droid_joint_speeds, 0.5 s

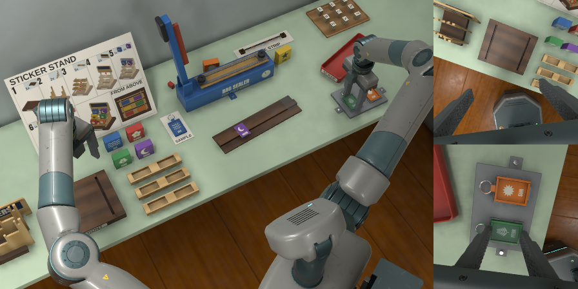R joints 17 114 -62 88 -58 51 88, 266 -806 33, 0 0 -100, -88 47 0, 56. L joints 111 8 -91 57 -73 103 -130, 707 33 316, 0 0 -100, 0 -100 0, 128. Torso joints 627. Base. Camera -68 513 1692, 31 -46 -83, -83 -55 -1

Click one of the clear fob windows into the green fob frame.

[0.00, 0.02, 0.02, 0.00, 0.01, 0.03, -0.01, 0.56, 0.00, 0.00, 0.00, 0.00, 0.00, 0.00, 0.00, 0.00, 0.000, 0.000, 0.000, 0.000]
